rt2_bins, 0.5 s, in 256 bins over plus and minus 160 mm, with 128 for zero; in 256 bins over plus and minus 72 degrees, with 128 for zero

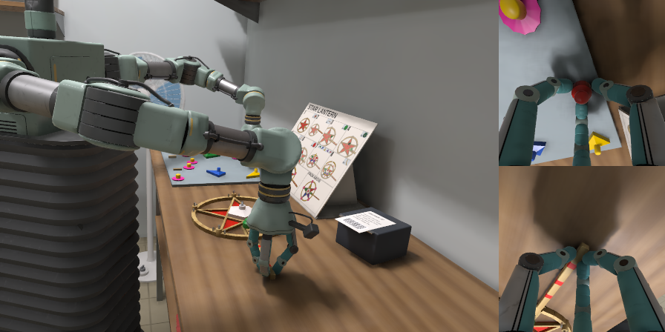R 628 -174 15, 0 0 -100, -89 -46 0, 7, tips 0 -17 146, 6 6 143, -6 6 143. L 450 540 26, 0 0 -100, 80 60 0, 29, tips 0 23 146, 19 -11 145, -19 -11 146. Base. Camera 698 -838 418, -17 94 -28, 98 19 6

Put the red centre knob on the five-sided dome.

0 128 128 128 128 128 128 255 128 128 128 128 128 128 128 128 128 128 128 128 128 128 128 212 128 125 128 125 130 128 132 130 128 128 128 128
